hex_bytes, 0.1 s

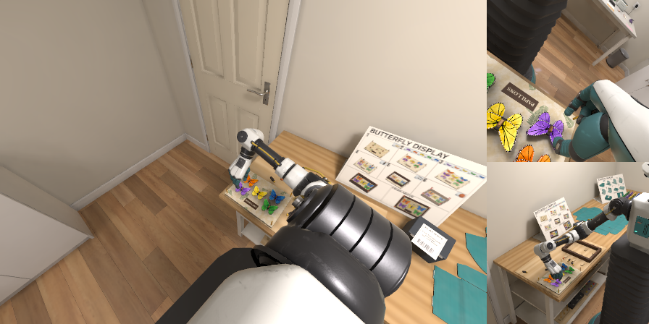R -9 655 443, 0 100 0, -60 0 -80, 22, tips 15 20 124, 15 71 125, 7 43 74, -10 40 66, -22 39 59. Base. Head -46 49. Camera 739, 0 75 66, 100 0 0

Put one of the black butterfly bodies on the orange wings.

800800800800800800D94800800800800800800800800800800800800800800800800800800800800
